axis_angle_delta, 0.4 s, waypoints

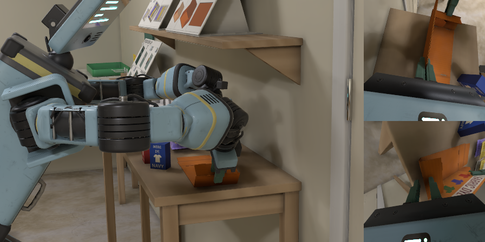R 510 -245 43, 4 60 -80, 2 80 60, 24. L 580 -36 78, -2 -64 -77, -100 5 -1, 1. Base. Camera 117 -1608 461, 22 96 -20, 97 -23 -3

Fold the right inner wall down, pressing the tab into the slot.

right position: 0.0 0.3 -1.2; rotation: -0.58 0.81 -0.02 1.0; gripper: 2.2
left position: 0.1 -0.2 -0.3; rotation: 0.90 0.43 -0.09 0.5; gripper: 0.0
base: 0.0 0.0 0.0
